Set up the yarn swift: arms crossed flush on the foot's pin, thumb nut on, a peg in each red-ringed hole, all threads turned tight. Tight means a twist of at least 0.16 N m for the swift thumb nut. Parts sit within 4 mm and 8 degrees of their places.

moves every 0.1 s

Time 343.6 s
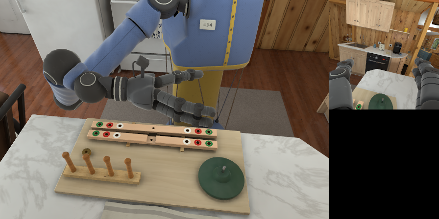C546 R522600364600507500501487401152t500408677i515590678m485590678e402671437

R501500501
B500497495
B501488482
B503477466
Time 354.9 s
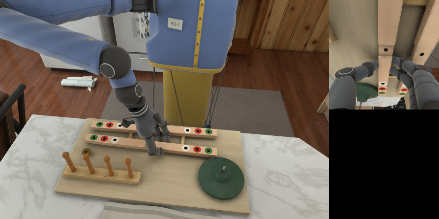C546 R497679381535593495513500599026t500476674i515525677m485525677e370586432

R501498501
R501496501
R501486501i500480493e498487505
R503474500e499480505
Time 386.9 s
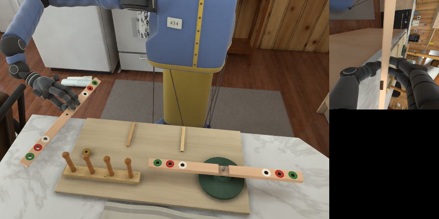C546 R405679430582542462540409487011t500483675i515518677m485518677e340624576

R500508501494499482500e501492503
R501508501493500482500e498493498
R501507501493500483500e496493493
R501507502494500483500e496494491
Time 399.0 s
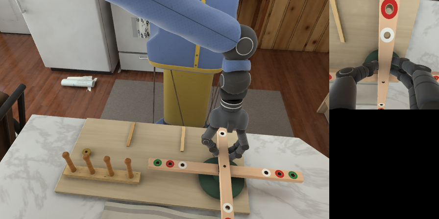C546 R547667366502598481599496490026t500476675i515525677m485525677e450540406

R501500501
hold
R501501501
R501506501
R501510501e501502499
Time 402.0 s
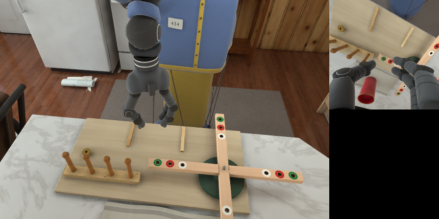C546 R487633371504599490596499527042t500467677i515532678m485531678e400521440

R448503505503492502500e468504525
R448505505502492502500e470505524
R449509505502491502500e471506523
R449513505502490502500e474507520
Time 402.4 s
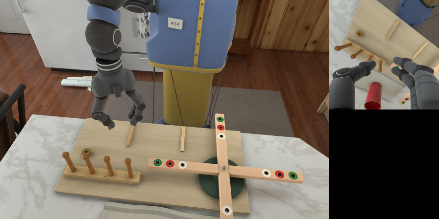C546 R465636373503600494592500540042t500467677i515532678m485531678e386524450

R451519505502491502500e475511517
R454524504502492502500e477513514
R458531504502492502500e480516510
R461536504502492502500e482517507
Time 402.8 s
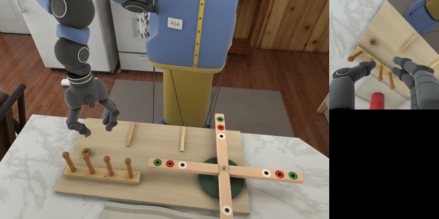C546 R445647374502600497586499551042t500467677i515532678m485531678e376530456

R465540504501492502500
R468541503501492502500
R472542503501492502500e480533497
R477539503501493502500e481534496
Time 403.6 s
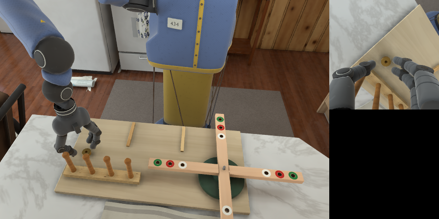C546 R428673376500600500578500563042t500467677i515532678m485531678e365549454

hold
R501500501
R501501501
R502506501
R503512501
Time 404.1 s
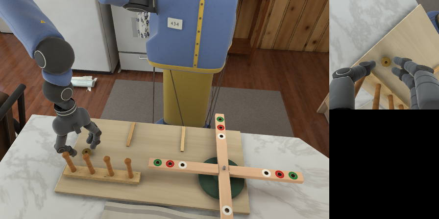C546 R428674376500600500578500563042t500467677i515532678m485531678e365549454

R503516501
R502516500t500505500i500495500m500495500e496512497
R501512500t500512500i500487500m500488500e494513499
R501508501t500503499i500497499m500497499e496508500
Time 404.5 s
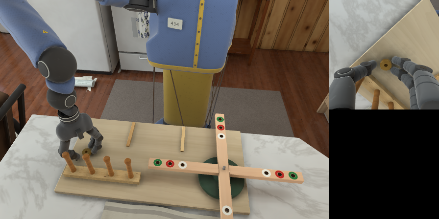C546 R429680376500600500578500563032t500472677i515527679m485526678e364554452

R501504502t500512496i500490497m500490497
Rt500522491i500483494m500482494
R501502501t500528488i500478492m500477492
Ri500481493
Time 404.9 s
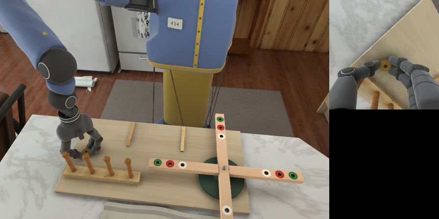C546 R429681376500600500578500563017t500480674i515520676m485521677e364555452

hold
Rt500523490
R501499500
R501487501m500479492
R502473501
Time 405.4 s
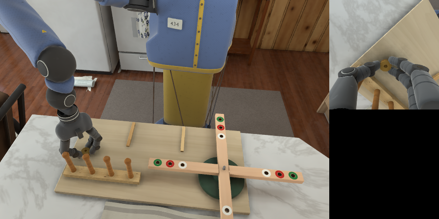C546 R429679376500600500578500563017t500480675i515520676m485521677e364554452

R502463501
R504461500500499500500e504478510
R511462499500492500500e510475505
R521462496500484500500e516474499
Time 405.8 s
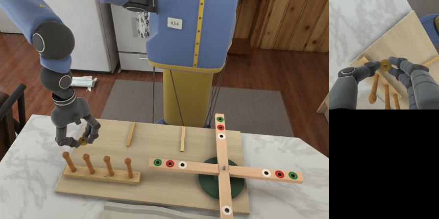C546 R432661375500600500573500569017t500480675i515520676m485521677e365546456

R533464494500480501500e523474491
R542465492500480501500e528473486
R548469491501480500500e532475482
R552474490501480500500e534477480
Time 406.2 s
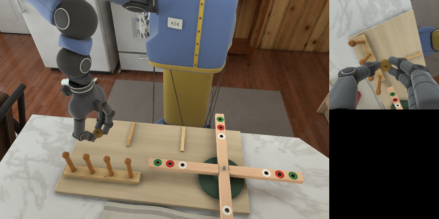C546 R447649372500600500553500585017t500480675i515520676m485521677e377535450

R553481490500480500500e535481478
R555486490500480500500e536484477
R556491490500480500500e538487476
R557494489500480499500e539488477
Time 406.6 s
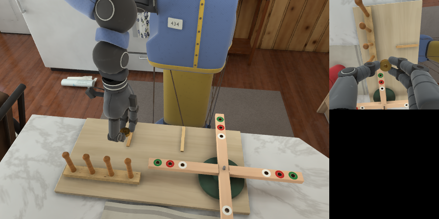C546 R472642367499600500522500598017t500480675i515520676m485521677e393528440

R558496489500480499500e540490477
R557498490500480500500e541492477
R557500489499480500500e543494477
R557502490499481499500e543495479
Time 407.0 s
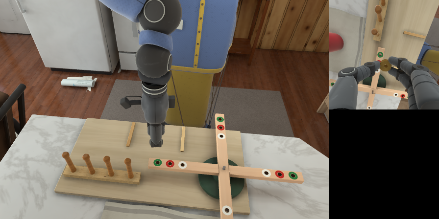C546 R496641362499600500492500600017t500480675i515520676m485521677e413524429

R557504490500480499500e544497480
R557506490500480499500e546499480
R556509490499480500500e547501481
R556512490499480500500e547503482
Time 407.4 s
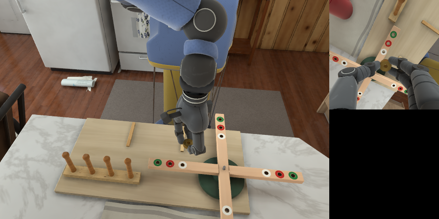C546 R520644357499600500463499593017t500480675i515520676m485521677e433524420

R555516490499480499500e547506482
R552521491500480499500e546508483
R548525492500480499500
R542525493499482500500
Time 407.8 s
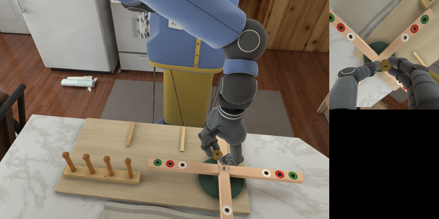C546 R539652353500600501441499580017t500480675i515520676m485521677e454528412

R528520495499489500500
R514515498499496499500
R504511500
R501510501
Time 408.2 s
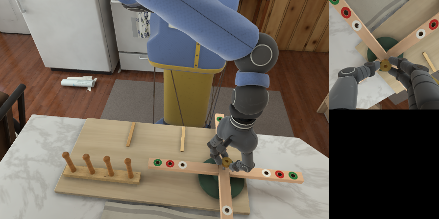C546 R547659352500600500433500574017t500480675i515520676m485521677e461532408

R500506501
hold
hold
R500502501
R499504500
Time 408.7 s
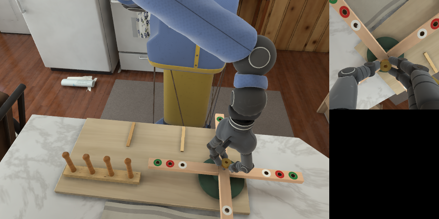C546 R546660352500600500433500574017t500480675i515520676m485521677e460533408

R500505500
R501505501
R501506501
R501506501
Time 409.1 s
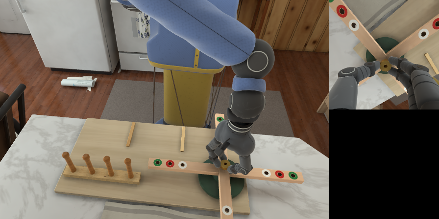C546 R546663351500600500433500574017t500480675i515520676m485521677e460534407

R501506501
R501505501
hold
Ri500483494
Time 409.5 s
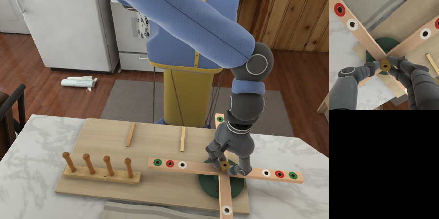C546 R546664351500600500433500574017t500480675i515519676m485520677e460535407

hold
hold
R501503501500521501500
R500503501500543500500e493514493
R500503501500553500500
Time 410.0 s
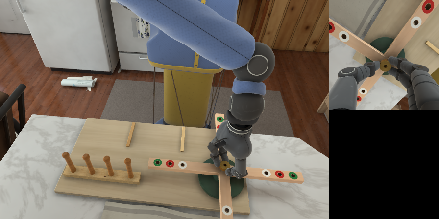C546 R546664351500600500466500594017t500480675i515519676m485520677e459538405

R500503501500553500500
R500503501500553500500
R500503501500553500500e490517493
R501503501500553500500t500522490i500484494
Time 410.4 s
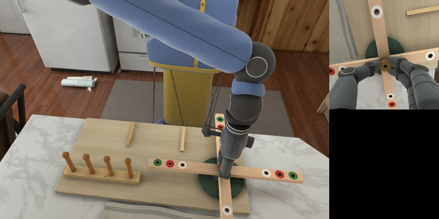C546 R545664351500600500541500591017t500480675i515519676m485520677e454546402

R501503501500551500500
R501503501500551500500
R501503501500551500500e495515495
R501503501500550500500
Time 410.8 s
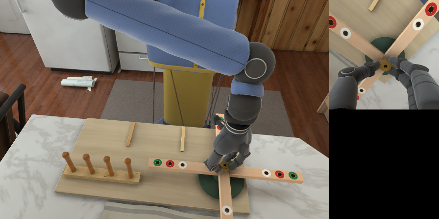C546 R545664352500600500587500549017t500480675i515519676m485520677e451554399

R502503501500551501500
R502503501500551501500e498514495
R502503501500551500500
R501503501500550500500
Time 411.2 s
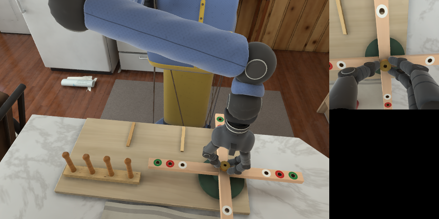C546 R545664352500600500597500478017t500480675i515519676m485520677e449561397

R501503500500547500500e501500500
R502503500500546500500e503490503
R502503500500547500500
R501503500500549500500t500516493i500489496m500486495
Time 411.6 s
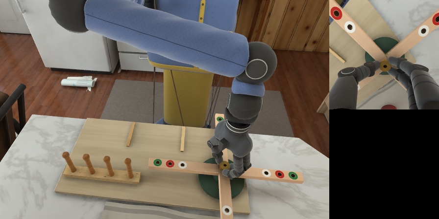C546 R545664353500600500562500422017t500480675i515519676m485520677e449561396

R501503500500548500500t500505498i500497499m500496499e499512496
R501503500500545500500t500499500i500501500m500501500e501502499
R501503500500532501500t500498500i500503500m500502500
R500503500500515501500t500498500i500504500m500503500e502496501
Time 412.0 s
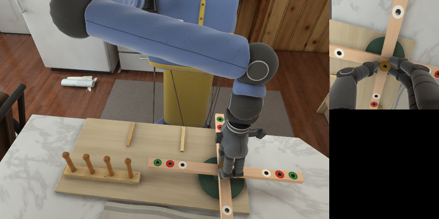C546 R546665353500600500504500400023t500476675i515521677m485522677e449564395

hold
Rm500502500
R501500501499499500500
R502500501499486500500e504479506
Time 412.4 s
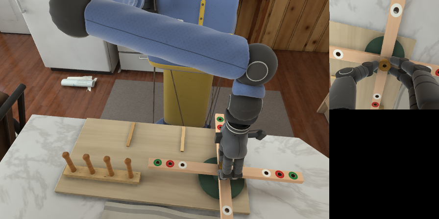C546 R545665352500600500505500400026t500475675i515523676m485524677e449564396

R501500501500468500500e507470509
R500498501500456500500
R500500501500452500500e504481507
R500500499500451500500
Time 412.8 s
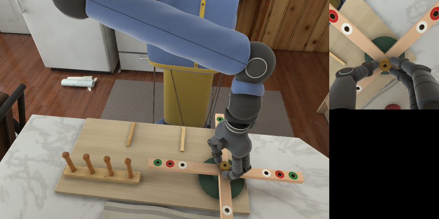C546 R545664352500600500564500423026t500475675i515524676m485524677e451554399

R500500499500450500500e507480507
R500500500500450500500
R501500500500449500500i500499500
R501500500500450501500e510481508
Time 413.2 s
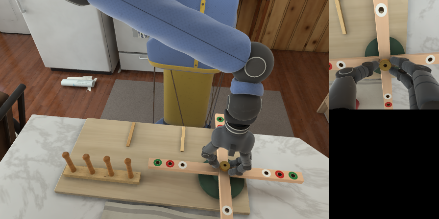C546 R545664352500600500599500486026t500475675i515524677m485524677e453547401

R501500499500452501500
R501500500500455500500e506488505
R501500500500456500500
R501500500500453500500
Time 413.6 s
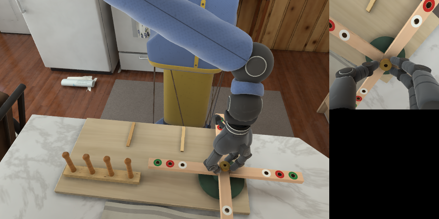C546 R545664351500600500586500551027t500475675i515525677m485524677e456541404

R502500500500449500500
R502501500499448500500e514479511
R502500500499448500500i500497499
R503500500500447500500
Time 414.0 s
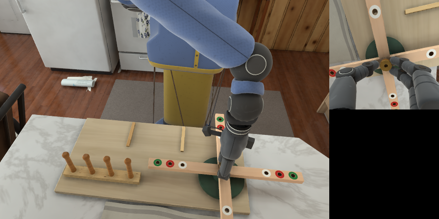C546 R545664351500600500536500593026t500475675i515524677m485524677e461533408

R503500500500447500500e517480511
R502500500499446500500
R502500501499445500500i500497499
R502500501500445501500i500497500m500499500e521480514
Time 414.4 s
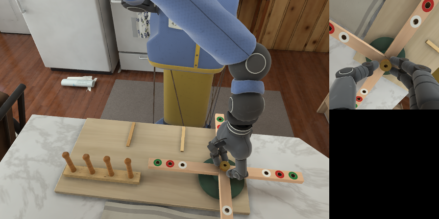C546 R546664351500600500450500587026t500475675i515524676m485525677e468525413

R502500501500445501500
R503500502500445500500e522480516
R502500502500444500500
R501500502500444500500
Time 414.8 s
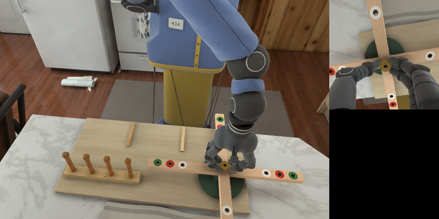C546 R546664352499600500403499524025t500475675i515522677m485525677e478517419

R502501502500444500500i500499499m500498499
R502501502500444500500e524485516
R501501502500445500500t500499501i500502501m500502501
R500500502500449500500t500502501i500504502
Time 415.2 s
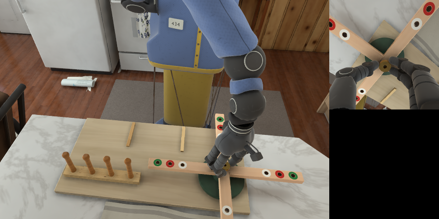C546 R546664352499600500416500446026t500475676i515522677m485525677e489511425

R500501502500455500500t500502501m500502501
R499501502500462500500t500503501
R500501501500478500500t500503499i500497499m500497499e503497503
Rt500512495i500490497m500490497
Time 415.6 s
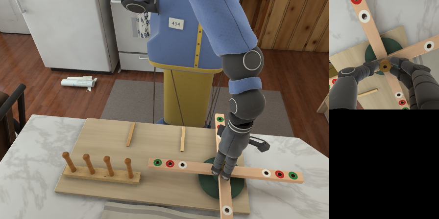C546 R546664352499600500447500415024t500477676i515523677m485525677e495509429

Rt500521490i500482494m500483494
R500500501t500526488i500481493m500481493
R500500500500507500500i500486495e491501497
R500499500500526500500t500526488i500485494m500481493
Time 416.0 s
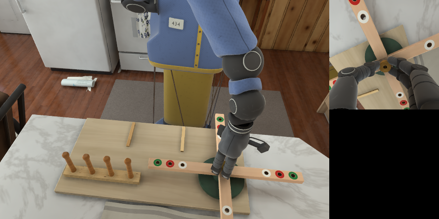C546 R546664352500600500441500419018t500479675i515517676m485522676e493509428

R500499500500545500500
R501500499500553500500
R501500499499555499500
R500499500499556499500
